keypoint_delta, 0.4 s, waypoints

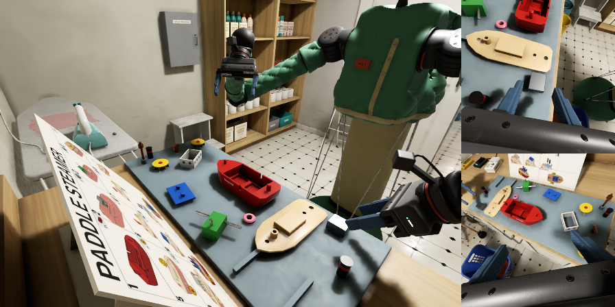R 13 183 749, -14 69 -71, -98 -1 19, 110. L 262 329 337, -45 74 51, 75 0 66, 52. Camera 1300, 0 48 88, 100 -1 0

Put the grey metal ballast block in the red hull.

R499500500 L477536525500500499501500498
